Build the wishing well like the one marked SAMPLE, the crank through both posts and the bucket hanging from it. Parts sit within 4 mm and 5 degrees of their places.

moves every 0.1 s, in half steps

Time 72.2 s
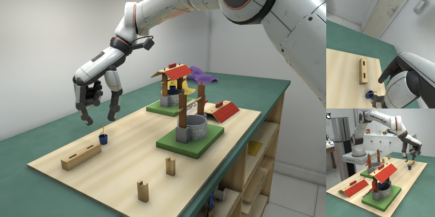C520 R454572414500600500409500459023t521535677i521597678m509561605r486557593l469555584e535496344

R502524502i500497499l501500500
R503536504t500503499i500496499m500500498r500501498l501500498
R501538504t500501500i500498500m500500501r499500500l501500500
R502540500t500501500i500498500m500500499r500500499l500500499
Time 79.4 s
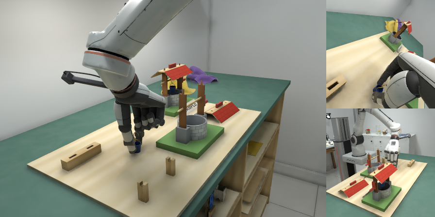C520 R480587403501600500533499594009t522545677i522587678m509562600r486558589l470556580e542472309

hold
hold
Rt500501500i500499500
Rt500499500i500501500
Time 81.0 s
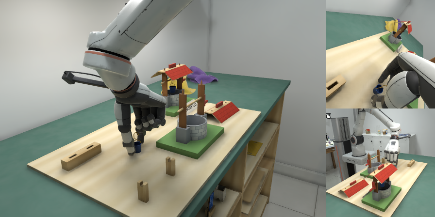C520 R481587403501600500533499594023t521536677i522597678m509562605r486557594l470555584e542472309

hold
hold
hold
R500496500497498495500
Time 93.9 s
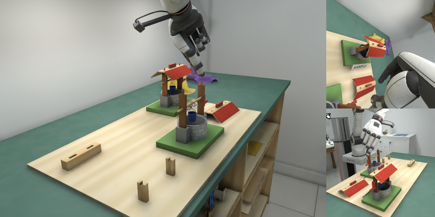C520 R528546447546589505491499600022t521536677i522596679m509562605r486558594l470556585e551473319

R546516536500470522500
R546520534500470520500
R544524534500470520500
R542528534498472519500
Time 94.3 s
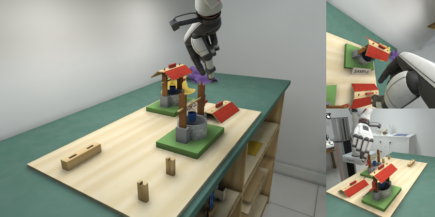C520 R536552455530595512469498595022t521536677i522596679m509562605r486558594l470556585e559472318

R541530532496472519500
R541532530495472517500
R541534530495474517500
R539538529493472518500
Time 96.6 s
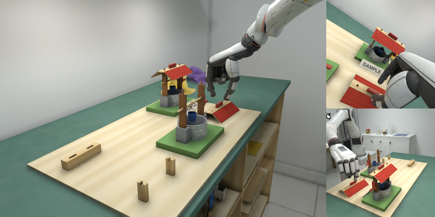C520 R551575469496600503427495568017t522539677i522592679m509562605r486558594l470556585e573490347

R502526498t500505500i500493500
R500526498t500505500
R500522498t500504500
R500518498t500503499i501496498r500500499l500500499
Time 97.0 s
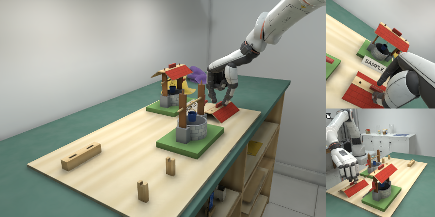C520 R551580469497600502426496568009t522545677i522587679m509562605r486558594l470556585e573491348

Rt500502500i500500499r500499500l500499500
Rl500500501
Rl500500501
R502498498t499504500i500497501
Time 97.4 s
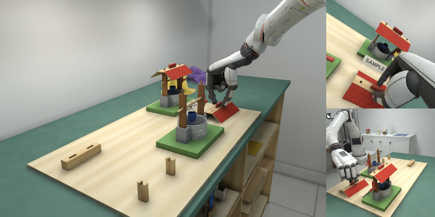C520 R551581469497600502426496568007t522546677i522587678m509562605r486557594l470555585e574491349

Rt499505500
Rt500505500i501495500
Rt500505500i501494500
Rt500505500i500494500
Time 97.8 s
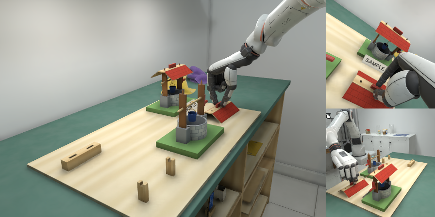C520 R551581469497600502426496568000t521553677i523580679m509562605r486557594l470555585e574491349

Rt500505500i500494500
Rt500502499i500497499l500500499
Rt500505497i501494497m500499497r500501497l501501497
Rt500507497i501493497m500499495r500500496l501501496
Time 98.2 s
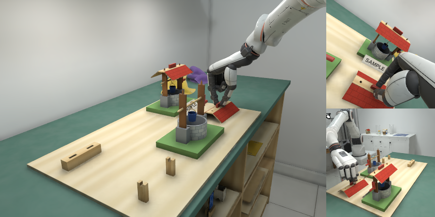C520 R551581469497600502426496568000t521553676i523578678m509562603r486557592l470556583e574491349

Rt501508498i501493498r500500496l501501496
Rm500500495r500500496l501501496
Rm500500495r500500496l500501497
Rt501506498m500500496r499500496l500501497
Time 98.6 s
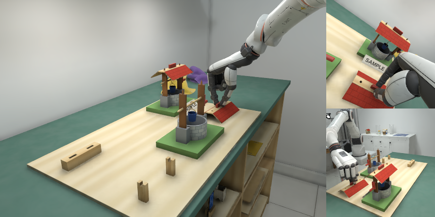C520 R551581469497600502426496568000t521554677i523579679m509562597r486557587l470557578e574491349

R500490498m500500496r499501496l500501497
R499476496
R496458491m500501497r500501497l500501497
R493440483500498500500
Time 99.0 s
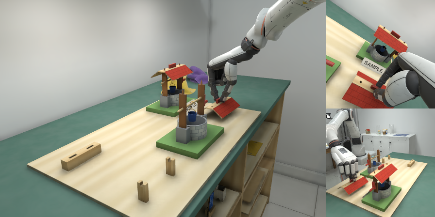C520 R550575468497600503426496567000t521553676i523578678m509563593r486558583l469559575e573490347

R487426476m500501498r500502498
R481414465500498500500
R475410456500498500500
R472410451500498500500
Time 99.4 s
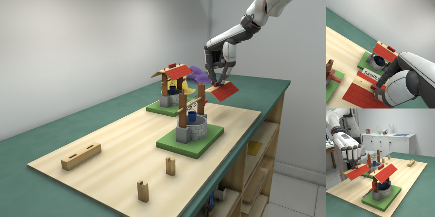C520 R546557460497600503425495566000t521553676i523578678m509563592r486559581l469559574e572482339

R469414447
R466418442498496500500
R463426436
R462434432
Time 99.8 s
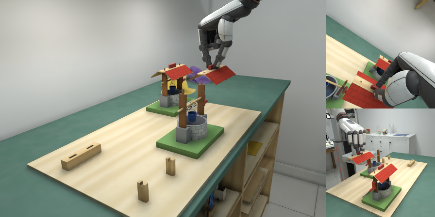C520 R538541448496600503424495565000t521553676i523578678m509563592r486559581l469559574e569475326

R456446423498498500500
R453460420498496500500
R448478415
R450500416498498500500
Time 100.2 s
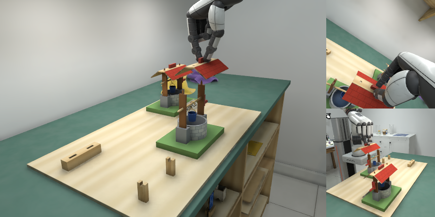C520 R527534431496600503423495564000t521553676i523578678m509563592r486559581l469559574e567468310

R456520423500498500500
R463534438
R475536458498498500500
R487532478
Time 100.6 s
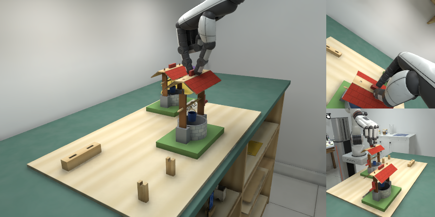C520 R520541419497600504423495563000t521553676i523578678m509563592r486559581l469559574e567466299

R496522491
R499510496
hold
hold
R500500498
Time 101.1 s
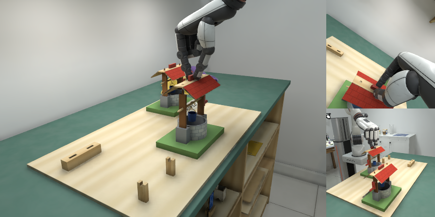C520 R520543418496600503422495563000t521553676i523578678m509563592r486559581l469559574e567465298

R502504498500498502500
R501508496
R502510498502498502500
R500508498
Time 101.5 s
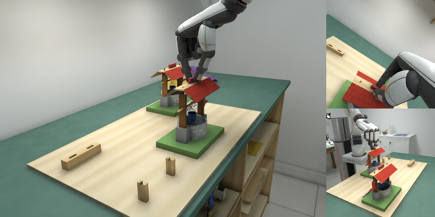C520 R520545418495600504422494562000t521553676i523578678m509563592r486559581l469559574e567465298

R500508498
R500508498
R500510498
R502510498
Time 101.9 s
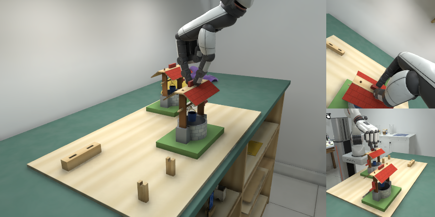C520 R520547418495600504422494562000t521553676i523578678m509563592r486559581l469559574e567465299

R502508498
R500506500
hold
R500500498
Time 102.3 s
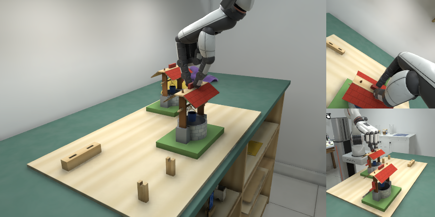C520 R520549418495600504422494562000t521553676i523578678m509563592r486559581l469559574e567466299

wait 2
Rt500503499i500497499
Rt500501500i500499500
Rt500499500i500501500
Rt500498500i500502500
Rt500498500i500502500
Rt500497500i499503500
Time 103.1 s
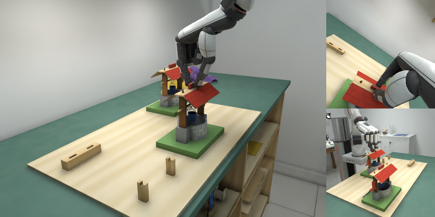C520 R520548418495600504422494562000t521551677i523580679m509563592r486559581l469559574e567466299

Rt500495500i499507500m500498504r500499503l500499502
Rt500497500i499506500m500498506r500499505l500500504
Rm500497506l501498507
Rm500498505r500499503l500499505
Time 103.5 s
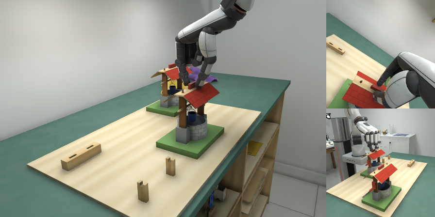C520 R520548418495600504422494562005t521547677i522586679m510561598r486558586l469558578e567466299

R500490498t500496500i499504500m499499505r500500503
R500478498t500490500i499509499r500500503l500500502
R504462499t500490500i499510499m500501503r500500503l501500502
R508450500i500507500m500501502r500500503
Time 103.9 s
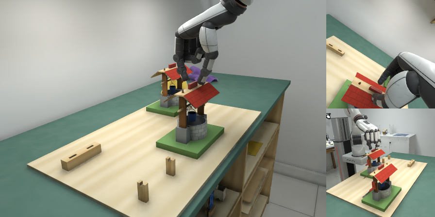C520 R520544418495600504422494562017t521539677i521594678m509560603r486558590l469557582e567465298

R525442501m500501502r500500503l501499501
R547444503m500501502r500500503l500499501
R562450506r500499502l500499501
R560458506l501499501
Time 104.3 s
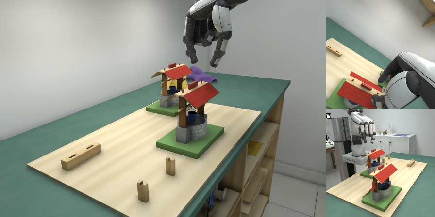C520 R529532419495600505422493562022t521536677i522597678m509561605r486557593l469556584e568465296

R550468506
R537478503
R523486502
hold
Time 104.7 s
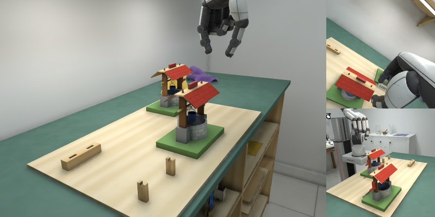C520 R537527420495600504422493562022t521536677i522597678m509561605r486557594l470555584e569465297

hold
R500500498
hold
hold
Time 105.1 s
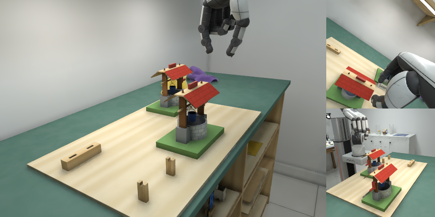C520 R538527420495600504422494562022t521536677i522597678m509561605r486557594l470555584e569465297

hold
hold
hold
hold
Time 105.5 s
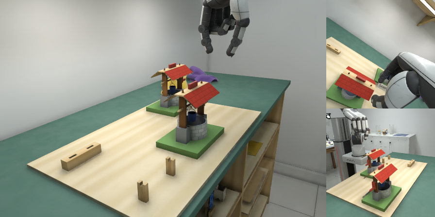C520 R538527420495600504422494562022t521536677i522597678m509561605r486557594l470555584e569465297

hold
hold
hold
hold
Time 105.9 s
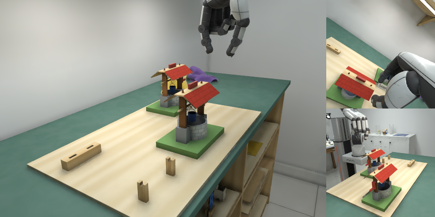C520 R538527420495600504422494562022t521536677i522597678m509561605r486557594l470555584e569465297

done
